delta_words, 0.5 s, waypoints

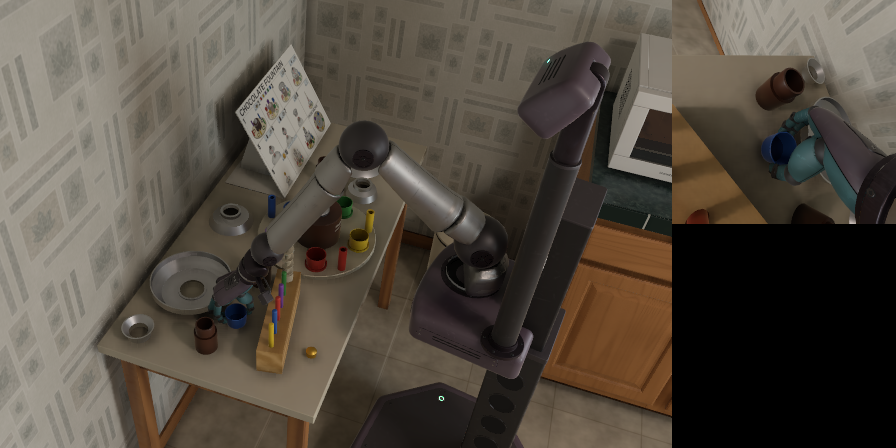R -153 1365 1164, 14 97 18, -96 17 -21, 45, tips 15 16 124, 23 76 126, 7 76 125, -10 40 59, -21 40 53. Base. Camera 1398, 4 67 74, 100 -7 0

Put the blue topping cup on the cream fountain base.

R up 96 away 21 close 15t501515498i499492499m500493498r499502498l500501498
